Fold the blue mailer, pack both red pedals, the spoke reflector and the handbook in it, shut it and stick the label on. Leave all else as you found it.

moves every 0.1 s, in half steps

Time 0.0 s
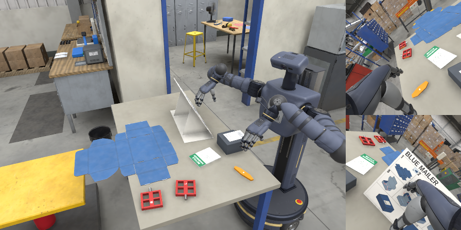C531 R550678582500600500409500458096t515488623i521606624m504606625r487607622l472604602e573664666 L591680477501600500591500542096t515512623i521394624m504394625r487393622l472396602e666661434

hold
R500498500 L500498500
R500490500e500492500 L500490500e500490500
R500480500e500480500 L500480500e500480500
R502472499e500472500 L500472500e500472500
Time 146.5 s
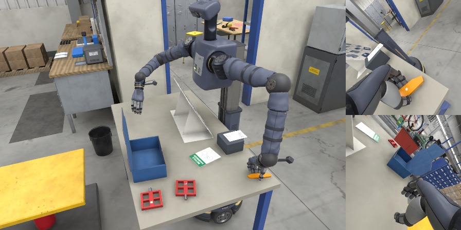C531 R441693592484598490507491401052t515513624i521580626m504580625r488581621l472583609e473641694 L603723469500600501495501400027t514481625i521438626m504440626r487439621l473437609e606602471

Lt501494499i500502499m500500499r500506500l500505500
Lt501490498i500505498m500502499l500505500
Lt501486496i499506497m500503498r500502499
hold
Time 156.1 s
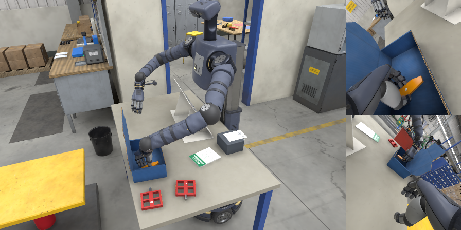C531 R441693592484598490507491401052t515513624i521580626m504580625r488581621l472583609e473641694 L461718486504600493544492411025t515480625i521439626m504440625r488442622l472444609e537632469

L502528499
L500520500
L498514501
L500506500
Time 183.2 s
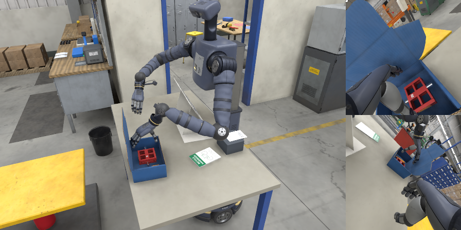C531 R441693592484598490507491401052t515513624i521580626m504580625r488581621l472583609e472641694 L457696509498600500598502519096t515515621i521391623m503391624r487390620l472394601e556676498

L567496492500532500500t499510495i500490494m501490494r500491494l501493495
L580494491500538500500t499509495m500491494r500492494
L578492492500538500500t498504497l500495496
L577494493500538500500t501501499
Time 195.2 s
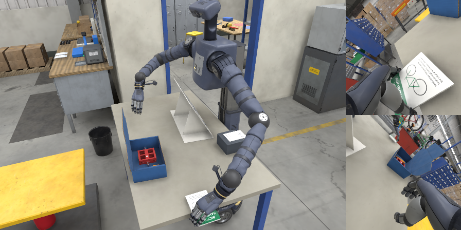C531 R441693592484598490507491401052t515513624i521580626m504580625r488581621l472583609e473641694 L528729416499600499595501532096t516513622i521392623m504401625r488398621l472402606e596652480

L498428501
L491412508t498481503m501508501r500508502
L482422524
L460438545501502502500
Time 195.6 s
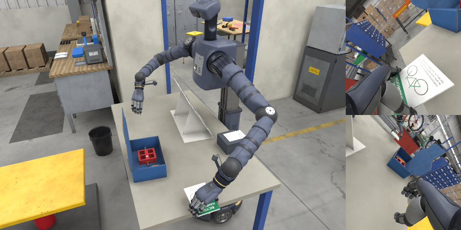C531 R441693592484598490507491401052t515513624i521580626m504580625r488581621l472583609e472641694 L527713418499600499595502532096t516512622i521392623m504400626r487397621l472402605e604642478

L442454564501504502500e512466490
L433464577500504500500
L431466581500504500500t497482503r501507501
L433466580501504502500
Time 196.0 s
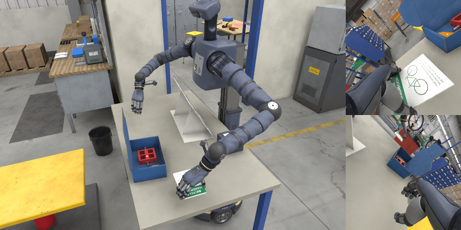C531 R441693592484598490507491401052t515513624i521580626m504580625r488581621l472583609e472641694 L513704434498600498596502529096t516512622i521392623m504400626r487397621l472402605e605636476

L433466580503504501500
L431468581502504499500
L431472581500504500500
L431478581501504502500t496482502r501509502
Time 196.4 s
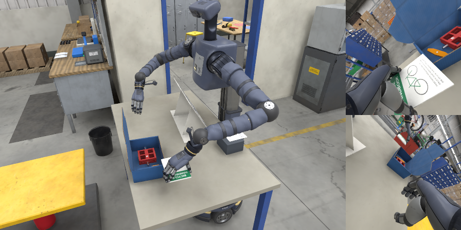C531 R441693592484598490507491401052t515513624i521580626m504580625r488581621l472583609e472641694 L499698451499600499596501527096t516513622i521391623m504400626r488396621l472402605e599634472

L431482581501504502500
L431488581501504502500
L431494581503504501500t495484502m501513500
L430500584503504501500
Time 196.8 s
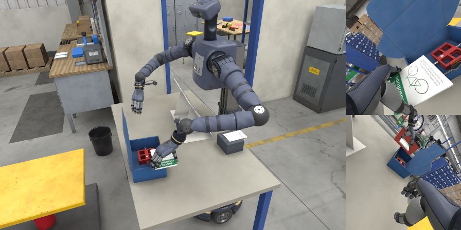C531 R441693592483598490507491401052t515513624i521580626m504580625r488581621l472583609e472641694 L484696468499600499597501524096t516511623i521391623m504398626r487395621l472401605e588638469

L428502583501504502500
L428502583t494485502m501513500l500501501
L428502583500504500500
L429504585500506500500
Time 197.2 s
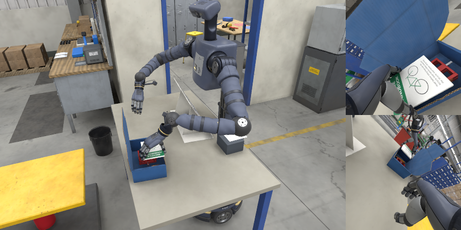C531 R441693592484598490507491401052t515513624i521580626m504580625r488581621l472583609e472641694 L468696486499600499598501521096t516512623i521391623m504398626r488395621l472401605e572655475

L434504579
L458500549
L485498517
hold
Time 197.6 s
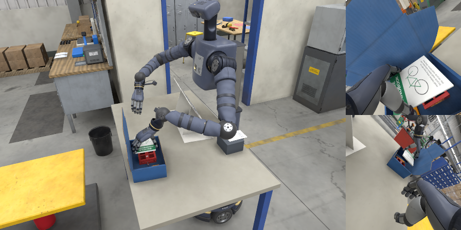C531 R440693592484598490507491401052t515513624i521580626m504580625r488581621l472583609e473641694 L459697497499600499598501520096t515512623i521392623m504398626r488395621l472401605e560662481

hold
hold
L500532500
L500566500t495485502i499513504l500502501
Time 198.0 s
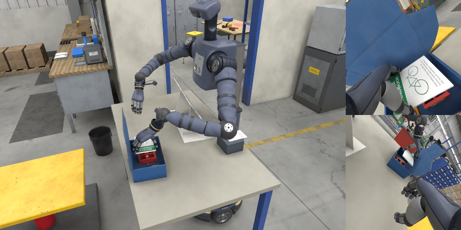C531 R441693592484598490507491401052t515513624i521580626m504580625r488581621l472583609e473641694 L459699497498600499598502520096t515512623i521392623m504398626r488395621l472401605e561663482

L503580501
L503574501
L503560501
L500544500
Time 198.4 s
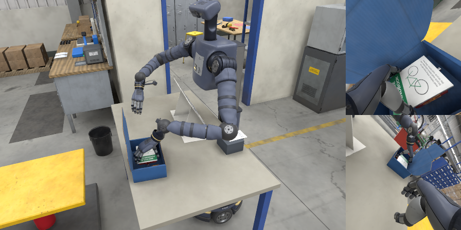C531 R441693592484598490507491401052t515513624i521580626m504580625r488581621l472583609e473641694 L459715497499600500598501520096t515512623i521391623m504398626r488395621l472401605e563667486

L500532500t495486502r501511502
L501522502
L503516501
hold
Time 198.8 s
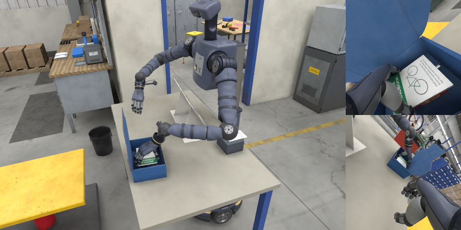C531 R441693592483598490507491401052t515513624i521580626m504580625r488581621l472583609e473641694 L459718497497600499598503520096t515513622i521391623m504398626r487395621l472402606e563668487

hold
hold
L503508501t497490502i500510504m501509501r501508502
L503500501t499497501i500503501m500503500r500503501
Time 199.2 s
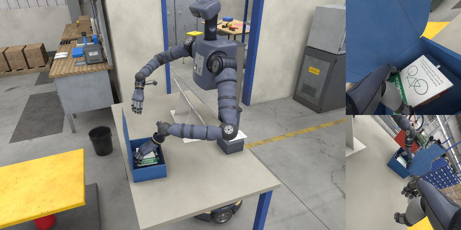C531 R441693592484598490507491401052t515513624i521580626m504580625r488581621l472583609e473641694 L459718497498600499598502520096t515513622i521390622m504398626r487395621l472402606e563668487

Lt500501500i500500499m500499500r500499500l500499500
L503498501t500501500i500498499m500498500r500497500l500498499
L503488501t499500500i500495497m500496500r500496499l500497498
L503474501t500501500m500496499r500495498l500496498
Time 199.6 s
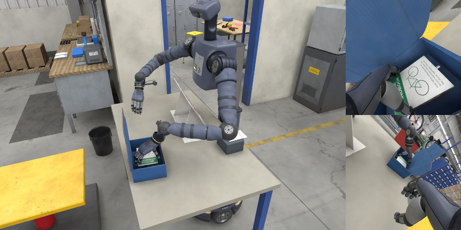C531 R441693592484598490507491401052t515513624i521580626m504580625r488581621l472583609e473641694 L459716497498600500598502520096t514517621i521389622m504395626r487392621l473402606e563668487

L500448500t500507495i500487491m500488494r500491495l499486491
L500428500t501507496i500491494m500490494r500493496
L500414500t500504497i500498498m500494496
L500418500t501499500i500505502l500496497
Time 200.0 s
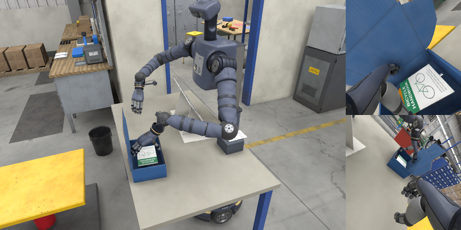C531 R441693592484598490507491401052t515513624i521580626m504580625r488581621l472583609e472641694 L459700497498600499598502520096t515523618i521382617m503385620r487385617l472390598e562664483

L500448500l499497498
L500482500t500498500
hold
hold
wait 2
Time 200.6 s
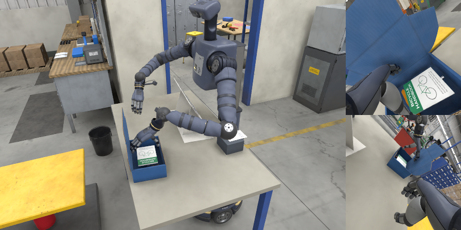C531 R441693592484598490507491401052t515513624i521580626m504580625r488581621l472583609e473641694 L459696497498600500598502520096t515520618i521385619m503385620r487385617l471388597e561662481

Le501524523
Le498548549
Le496556563
L500500500e490554566
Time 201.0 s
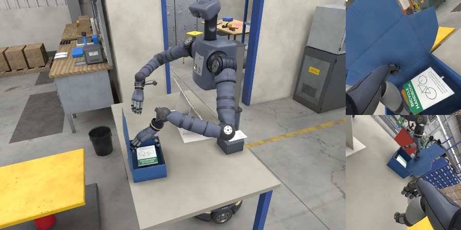C531 R441693592484598490507491401052t515513624i521580626m504580625r488581621l472583609e473641694 L459696497498600500598502520096t515520618i521385619m503385620r487385617l471388597e560670490

Le488550570
Le483546573
Le480542575
Le475538579
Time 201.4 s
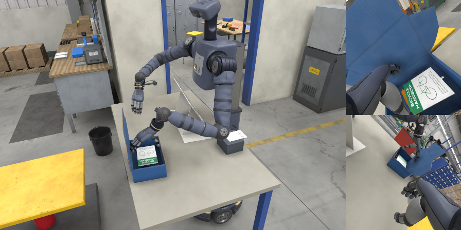C531 R441693592484598490507491401052t515513624i521580626m504580625r488581621l472583609e473641694 L459696497498600500598502520096t515520618i521385619m503385620r487385617l471388597e557680505

L500500500e473532580
Le478520557
hold
hold
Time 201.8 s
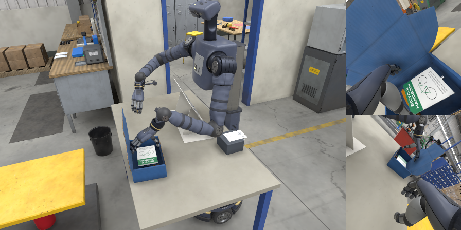C531 R441693592484598490507491401052t515513624i521580626m504580625r488581621l472583609e472641694 L459696497498600500598502519096t515520618i521385619m503385620r487385617l471388597e553684517

hold
Re496490501
Re487472502
Re482460502
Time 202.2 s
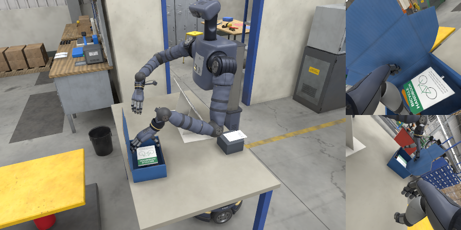C531 R441693592483598490507491401052t515513624i521580626m504580625r488581621l472583609e471638695 L459696497498600500598502519096t515520618i521385619m503385620r487385617l471388597e553684517

Re478452500
Re479452497
Re481452496 L502500499
Re481452493
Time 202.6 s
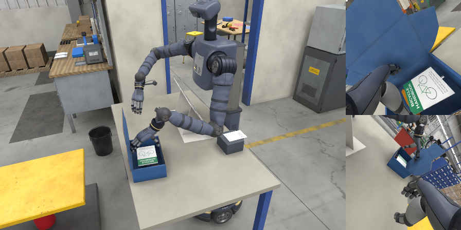C531 R441693592483598490507491401052t515513624i521580626m504580625r488581621l472583609e467628694 L459696497498600500598502519096t515520618i521385619m503385620r487385617l471388597e553684517

Re481448493
Re482448490
Re482452483
Re482452480
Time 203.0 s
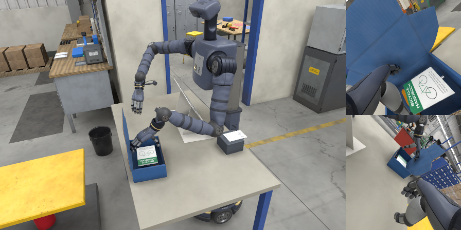C531 R441693592483598490507491401052t515513624i521580626m504580625r488581621l472583609e463617692 L459696497498600500598502519096t515520618i521385619m503385620r487385617l471388597e553684517

Re484454479
Re490464488
hold
hold
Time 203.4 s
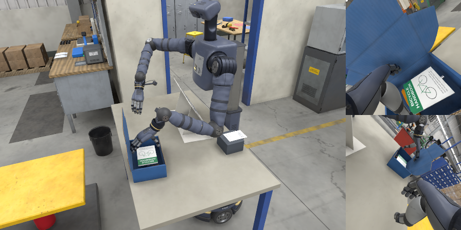C531 R441693592484598490507491401052t515513624i521580626m504580625r488581621l472583609e461610689 L459697497498600500598502519096t515520618i521385619m503385620r487385617l471388597e553685516

hold
hold
R493494490496514493500t500503500i500497500m500497500r500497500l500496500 L514476503499500506500t500498502i500502502m501503502r500503502l500503502
R489486479490526485500t500510500i500489500m500490500r500489500l500495500 L529450507498500511500t500490506i500510506m501511505r500512505l501510507
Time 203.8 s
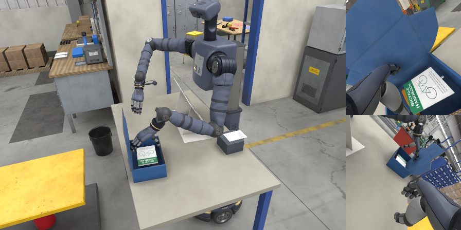C531 R440692591485598489503490401051t515514624i521580626m504580625r488580621l472582609e461611689 L460694497497600499598503519096t515520618i521386619m504386621r487385617l471388597e554685516

R489482476486530483500t500512499i500494500m500497500r500494500l500495500 L534438509496500512500i500511506m500511505
R491484475487530484500t500502500m500498500r500498500l500497500 L533438507496500512500t500488504i500514504m500511503r500511503l500510506
R490484473486530485500t500502500i500497500m500496500r500497500l500495500 L529438505496500512500t500488502i500512502m500510501r500511501l500508504
R488484474485532484500t501514497i500489498m500494499l500495500 L524438504499500513500i500511500m500512500r500513500l500508504
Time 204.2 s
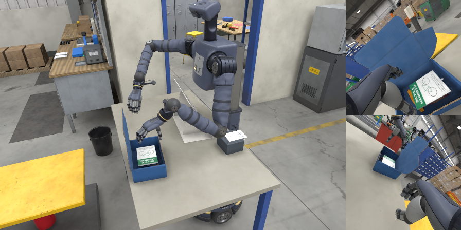C531 R438689585494598482479481404037t515521624i521573626m504574625r488574622l473576609e461614689 L467681499487599496597514519090t515506624i521402625m504400625r487400622l472401605e558685516

R489484476486532483500t500501500i500497500m500498500r500497500l500497500 L516440502499500513500t500497500i500512500m500512500r500512500l500507503
R491484475486530483500t501509498i500494499m500497499r500499500l500499500 L509440499498500511500t500498500i500511500m500512500r500512500l500503501e487494494
R491482475485530484500t499494502i500504501m500500501 L501440497498500511500t500490500i500512500m500512500r500512500l500509502
R489484476485532484500 L492440495498500511500t500489500i500512500m500512500r500512500l500515501
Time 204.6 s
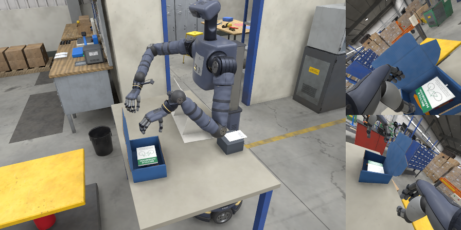C531 R436685579501596472455475414023t516529623i521566625m504569625r488571621l473573609e462622689 L469668499478597495595523519069t515499625i521416625m504416625r487416622l472409608e556684514

R489484476486532483500 L484442494498500511500t500489500i500512500m500512500r500512500l500516501
R490484473486530483500 L477442491499500513500t500490500i500507500m500511500r500505500l500513500
R490484473487530484500t500499500 L472442487499500513500t500490500i500505500m500505500r500505500l500506500
R491486475487530484500 L470444486498500511500t500490500i500503500m500503500r500503500l500503500
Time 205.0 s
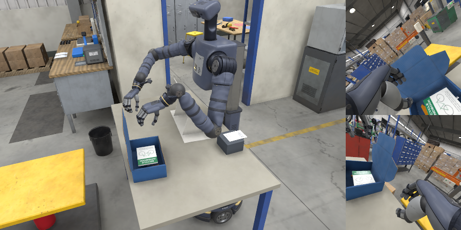C531 R434682574506592462434475429031t515524625i521570626m504570626r488571621l473573609e464631687 L464655497469595494593531519042t515486625i521428625m504429625r487426622l472427609e547681510

R492484474486532483500 L466446489498500511500t500497500i500503500m500502500
R492484474485532484500 L464452488498500511500t501483497i500511498m500506499
R491484475485530484500 L459462489498500508500t500497500i500501500m500501500r500501500
R492484474486530483500 L455472489499500506500t501482496i500507498m500504499
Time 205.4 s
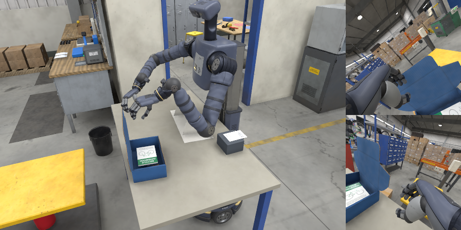C531 R432678568507587450417478449031t515524625i521570626m504570626r488571621l473573609e465639684 L456645494463592492591538518024t516473623i521435625m504433625r487429622l472427609e538676506

R492484474487530484500 L451482487t499504501i500495501m500497500
R492484474487530484500e502528470 L447490489
R492486474486530483500e501524468 L450496490
R492486474486532483500e501526466 L454500492
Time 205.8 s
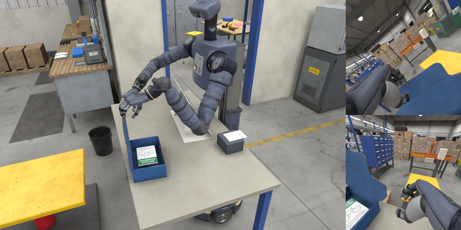C531 R430674562506580441405486472031t515524625i521570626m504570626r488571621l473573609e466645677 L444642492462592492590539518030t515475624i521431625m504430625r487430622l472427609e530672505

R494484476487532484500 L467512493
R492484474487530484500 L478522495
R492484474486530485500 L486526497
R494486476486528485500 L491526497
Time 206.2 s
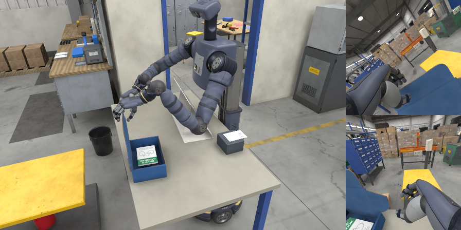C531 R428671556500573432400496495031t515524625i521570626m504570626r488571621l473573609e466651669 L439646490462592492590539518031t515476624i521431625m504430625r487430622l472427609e529672506

R497492485492518491500 L494516499
R498496494498506497500
hold
hold
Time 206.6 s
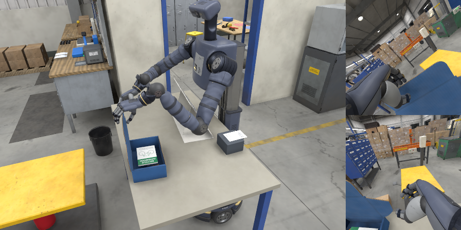C531 R428670554498571429400500503031t515524625i521570626m504570626r488571621l473573609e467653665 L438648490462592492590539518031t515476624i521431625m504430625r487430622l472427609e530673507

hold
L502500499
hold
L502500499
L502500499
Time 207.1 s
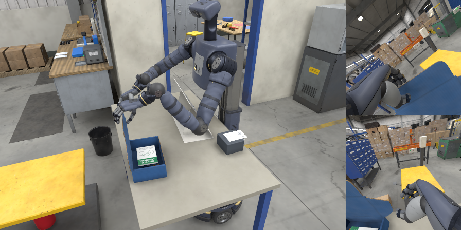C531 R428669554498571429400500503031t515524625i521570626m504570626r488571621l473573609e467653665 L438648490462592492590539518031t515476624i521431625m504430625r487430622l472427609e530673507

hold
hold
L501500502499500510500t500494500i500505500m500504500r500505500l500505500e512512514
L503500501496502519500
R501500502 L506502501495502522500i500506500m500504500r500505500l500505500
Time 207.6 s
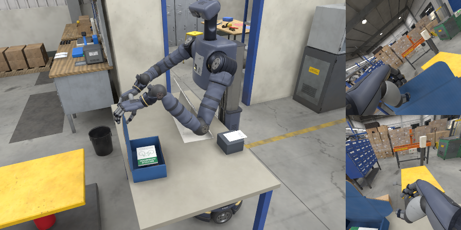C531 R428669554498571429400500503031t515524625i521570626m504570626r488571621l473573609e467653665 L438648490455589491587546517024t515472624i521434626m504433625r487433622l472431609e533675509

L507502503495500522500t500495500i500506500m500504500r500505500l500505500
L508502505495500525500i500506500m500504500r500505500l500505500
L509504503494500528500t500496500i500506500m500504500r500505500l500505500
L516504502494500528500t500496500i500506500m500504500r500505500l500505500
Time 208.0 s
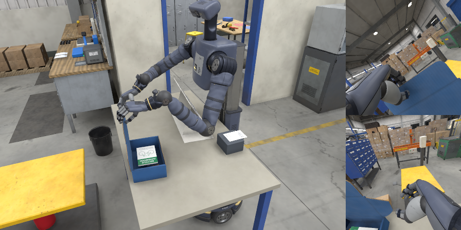C531 R428670554498571429400500503031t515524625i521570626m504570626r488571621l473573609e467653666 L439648491440579488577561515013t515468624i521441626m504437625r487439622l472437609e542681514

L521506503494500528500t500495500i500506500m500504500r500505500l500505500
L525508505494500528500t500495500i500507499m500504500r500505500l500505500
L528510506496500527500t500500499i500501499m500505500l500505500
L528514506496500524500t500501499m500505500r500500499l500505500
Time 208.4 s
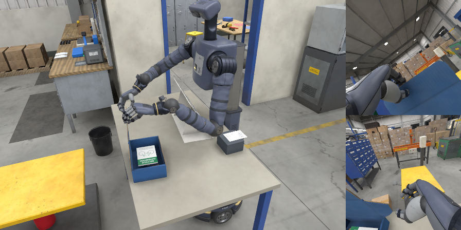C531 R428669554498571429400500503031t515524625i521570626m504570626r488571621l473573609e467653666 L444649491425564485563576512008t515466625i521444626m504442625r487443622l472443609e555685519

L527520504496500519500i500501499m500505500l500501500
L527526504m500505500l501499500
L525532505501500502500t501493498i500505498m500502499r501502499l501502499
L521540503i500506498m500501499r501502499l500503499e539504513
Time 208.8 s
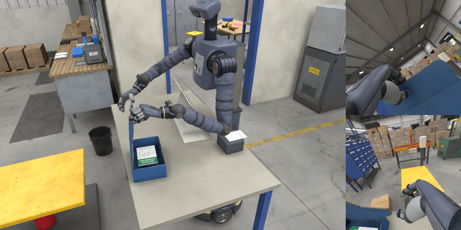C531 R428669554498571429400500503031t515524625i521570626m504570626r488571621l473573609e467653666 L450650493419556483555583510006t515465624i521443626m504446626r487442622l472441610e566687522

L516548502t501492498i500507498m500502498l500502499e538502511
L510556501r500501500e538500506
L503564501t500498500i499506499l500502500e535498503
L493556497i499506498l500500501e523498499
